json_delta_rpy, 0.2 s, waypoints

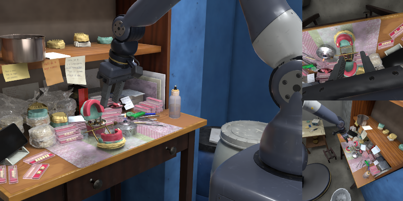R 583 61 163, 32 4 -95, -14 99 0, 40. Camera -178 684 444, 66 -70 -28, -72 -69 1

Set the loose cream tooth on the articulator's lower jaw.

{"done": true}
